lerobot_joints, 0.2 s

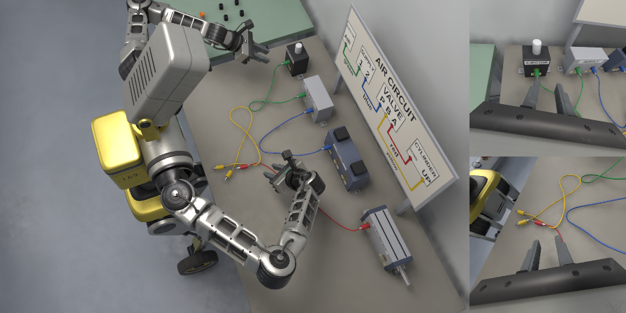R joints 97 60 -115 109 -45 60 -88, 345 -150 94, -30 63 -71, 90 43 -1, 30. L joints 40 75 -49 126 -135 45 40, 487 255 138, 75 -27 -60, -33 -94 0, 30. Torso joints 425. Base. Camera 102 -599 1364, 11 39 -91, 94 -35 -4
{"right_j1.pos": 97.1, "right_j2.pos": 60.2, "right_j3.pos": -115.5, "right_j4.pos": 108.9, "right_j5.pos": -45.0, "right_j6.pos": 60.5, "right_j7.pos": -87.6, "right_grip.pos": 27, "left_j1.pos": 39.5, "left_j2.pos": 75.3, "left_j3.pos": -48.6, "left_j4.pos": 126.2, "left_j5.pos": -134.9, "left_j6.pos": 44.7, "left_j7.pos": 40.2, "left_grip.pos": 27, "t1.pos": 424.6, "forward.pos": 0.0, "left.pos": 0.0, "turn_left.pos": 0.0}

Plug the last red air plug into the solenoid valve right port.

{"right_j1.pos": 95.5, "right_j2.pos": 54.9, "right_j3.pos": -114.0, "right_j4.pos": 107.4, "right_j5.pos": -44.3, "right_j6.pos": 64.1, "right_j7.pos": -91.3, "right_grip.pos": 27, "left_j1.pos": 39.6, "left_j2.pos": 75.3, "left_j3.pos": -48.6, "left_j4.pos": 126.2, "left_j5.pos": -134.8, "left_j6.pos": 44.6, "left_j7.pos": 40.2, "left_grip.pos": 27, "t1.pos": 424.6, "forward.pos": 0.0, "left.pos": 0.0, "turn_left.pos": 0.0}
